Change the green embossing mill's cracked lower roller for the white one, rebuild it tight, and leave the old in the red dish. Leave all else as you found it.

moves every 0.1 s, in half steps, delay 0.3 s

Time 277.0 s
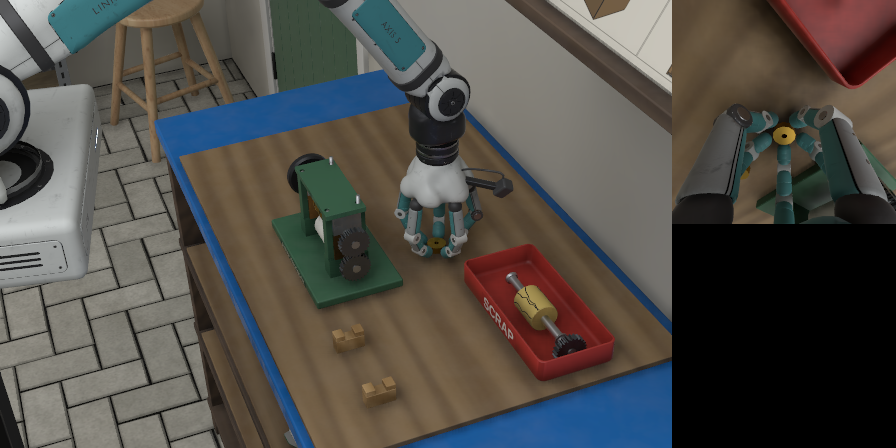C536 R523743570500600500402500482034t500475646i524492645m515520646r486520646l477492645e464603539

Ri496501500m498497500
Rt500505500i496501500m497496500r503496500l505502500
Rt500505500i496501500m497497500r502496500l504502500
Rt500505500i496501500m497496500r502496500l504502500
Rt500499500i496501500m500499500r501498500l505502500
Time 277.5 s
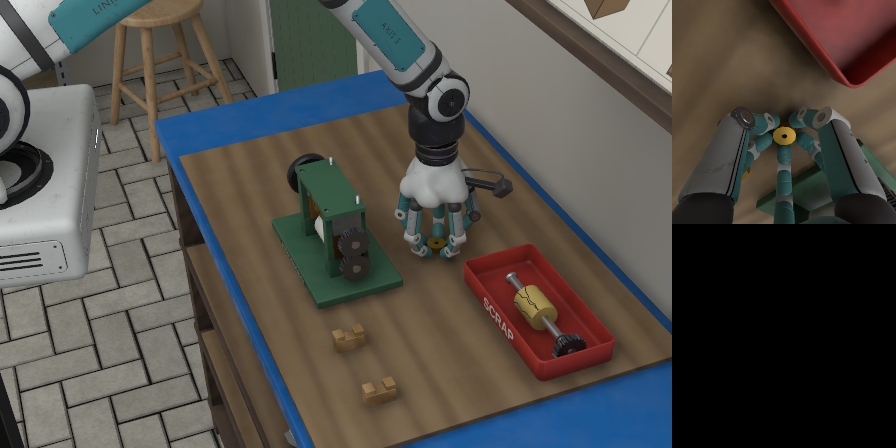C536 R523743570500600500402500482030t500478646i522493646m514519646r486519646l478493646e464603540

Rt500499500i495502500m500500499r500500499l500500499
Rt500506497i494502497m495494496r504494496l507502496
Rt500512495i488504493m491488493r509488493l513504493
Rt500515493i483506489m488484490r512484490l519506490
Rl518506489
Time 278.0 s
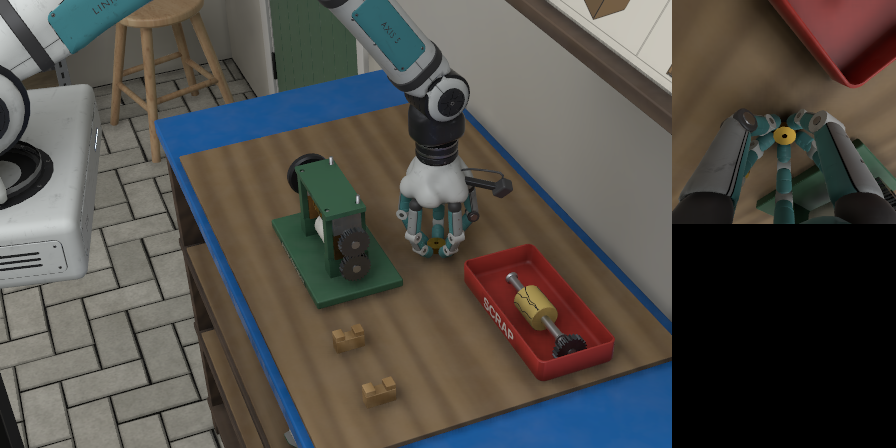C536 R523743570500600500402500482027t500480647i519494647m513518647r487517647l481494647e464603540

Ri484505490
hold
Rl518504490
R499494498
R499482498
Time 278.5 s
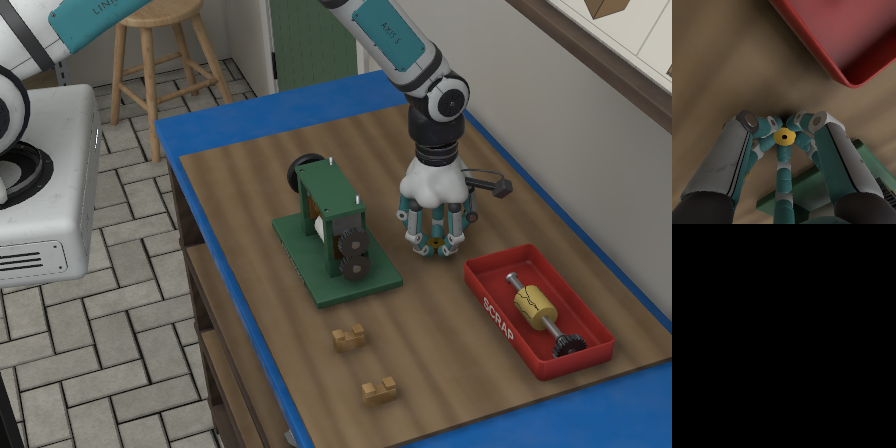C536 R523744570500600500402500482023t500483646i517495646m512516646r488516646l482495646e464603540

R498468496
R496448496
R490432494
R478418491
R466408486
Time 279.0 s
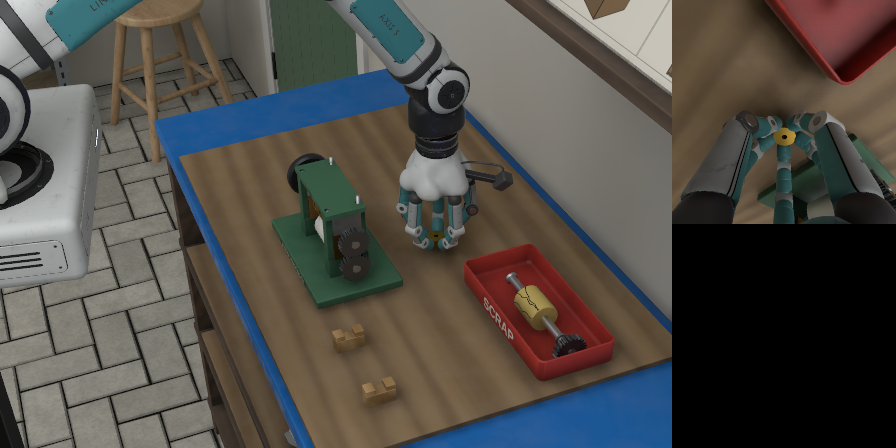C536 R523739570500600500402500482023t500482647i517495646m512516646r488516646l482495646e463600539

R453408479
R442414473t500513493i485505491m488486490r512485489
R435426470
R433440469
R436460472
